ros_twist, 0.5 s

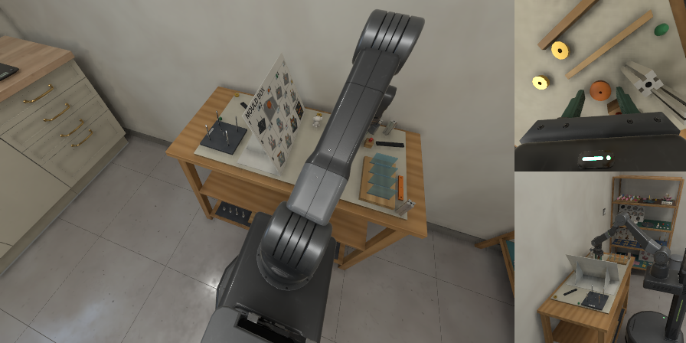R 657 -157 35, -1 0 -100, 87 -50 -1, 58. Base. Camera -100 25 728, 53 20 -82, 35 -94 0

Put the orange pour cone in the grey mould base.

twist: {linear: {x: 0.001, y: 0.000, z: -0.014}, angular: {x: 0.01, y: -0.01, z: 0.00}}
gripper: {position: 0.018}
cmd_vel: {linear: {x: 0.000, y: 0.000}, angular: {z: 0.000}}
